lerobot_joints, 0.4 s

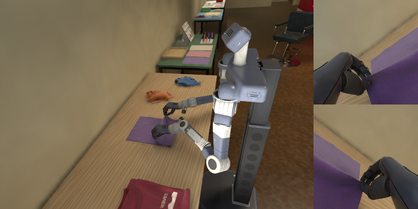R joints 86 21 -120 107 -32 -46 56, 505 -125 890, 50 1 -87, 87 1 50, 0, tips 15 41 123, 21 56 126, 4 55 125, -12 50 122, -27 52 109. L joints 80 25 -118 107 -33 -50 63, 503 127 890, 50 0 -87, -87 -1 -50, 2, tips 16 -40 123, 22 -56 125, 4 -57 125, -13 -51 122, -28 -53 110. Torso joints 620. Base. Camera 104 1086 1801, 31 -79 -54, -95 -31 -9
{"right_j1.pos": 85.6, "right_j2.pos": 21.3, "right_j3.pos": -119.7, "right_j4.pos": 106.9, "right_j5.pos": -31.8, "right_j6.pos": -46.2, "right_j7.pos": 56.4, "right_grip.pos": 0, "right_thumb_x.pos": 15.2, "right_thumb_y.pos": 40.6, "right_thumb_z.pos": 123.2, "right_index_x.pos": 20.5, "right_index_y.pos": 56.0, "right_index_z.pos": 125.7, "right_middle_x.pos": 3.8, "right_middle_y.pos": 55.2, "right_middle_z.pos": 125.1, "right_ring_x.pos": -12.3, "right_ring_y.pos": 50.2, "right_ring_z.pos": 121.6, "right_little_x.pos": -27.2, "right_little_y.pos": 52.2, "right_little_z.pos": 109.2, "left_j1.pos": 79.7, "left_j2.pos": 25.4, "left_j3.pos": -118.5, "left_j4.pos": 107.0, "left_j5.pos": -33.3, "left_j6.pos": -50.2, "left_j7.pos": 63.3, "left_grip.pos": 2, "left_thumb_x.pos": 15.7, "left_thumb_y.pos": -40.1, "left_thumb_z.pos": 123.3, "left_index_x.pos": 21.5, "left_index_y.pos": -56.0, "left_index_z.pos": 125.2, "left_middle_x.pos": 4.0, "left_middle_y.pos": -57.3, "left_middle_z.pos": 125.4, "left_ring_x.pos": -12.6, "left_ring_y.pos": -51.3, "left_ring_z.pos": 121.6, "left_little_x.pos": -28.0, "left_little_y.pos": -52.6, "left_little_z.pos": 109.5, "t1.pos": 620.4, "forward.pos": 0.0, "left.pos": 0.0, "turn_left.pos": 0.0}

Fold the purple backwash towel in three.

{"right_j1.pos": 86.3, "right_j2.pos": 21.5, "right_j3.pos": -120.9, "right_j4.pos": 106.0, "right_j5.pos": -32.9, "right_j6.pos": -45.5, "right_j7.pos": 57.9, "right_grip.pos": 0, "right_thumb_x.pos": 16.5, "right_thumb_y.pos": 54.2, "right_thumb_z.pos": 118.0, "right_index_x.pos": 20.3, "right_index_y.pos": 46.0, "right_index_z.pos": 122.2, "right_middle_x.pos": 4.1, "right_middle_y.pos": 51.6, "right_middle_z.pos": 123.3, "right_ring_x.pos": -12.3, "right_ring_y.pos": 50.6, "right_ring_z.pos": 121.6, "right_little_x.pos": -27.1, "right_little_y.pos": 52.2, "right_little_z.pos": 109.2, "left_j1.pos": 80.5, "left_j2.pos": 25.5, "left_j3.pos": -119.7, "left_j4.pos": 106.1, "left_j5.pos": -34.3, "left_j6.pos": -49.5, "left_j7.pos": 64.7, "left_grip.pos": 0, "left_thumb_x.pos": 16.7, "left_thumb_y.pos": -53.8, "left_thumb_z.pos": 118.2, "left_index_x.pos": 20.6, "left_index_y.pos": -47.0, "left_index_z.pos": 121.8, "left_middle_x.pos": 3.8, "left_middle_y.pos": -52.1, "left_middle_z.pos": 123.0, "left_ring_x.pos": -12.6, "left_ring_y.pos": -50.3, "left_ring_z.pos": 121.6, "left_little_x.pos": -27.9, "left_little_y.pos": -52.5, "left_little_z.pos": 109.5, "t1.pos": 620.4, "forward.pos": 0.0, "left.pos": 0.0, "turn_left.pos": 0.0}
